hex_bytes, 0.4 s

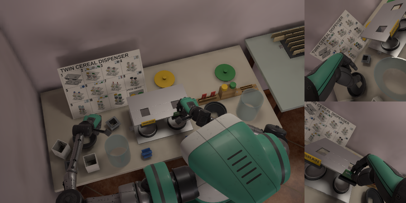R 103 1517 832, -23 96 16, -25 -22 94, 0, tips 14 40 124, 23 53 125, 5 53 125, -10 43 56, -22 42 51. L -285 1518 736, 0 100 -1, -15 -1 -99, 7, tips 15 -31 124, 16 -63 126, 7 -43 74, -10 -40 66, -22 -39 60. Base. Camera 2464, -2 86 50, 100 2 0

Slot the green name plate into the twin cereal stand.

7F180A87A7F5800807FFF800800800800800800800800800800800800800800800800800800800800800EBE800800800800800800800800800800800800800800800800800800
